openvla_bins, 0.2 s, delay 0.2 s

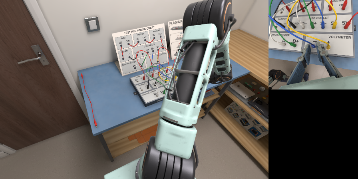R 273 -17 829, -43 21 88, 73 -49 48, 21. Base. Camera 683, 0 -66 -75

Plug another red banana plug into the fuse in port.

130 124 122 128 128 128 38 128 128 128
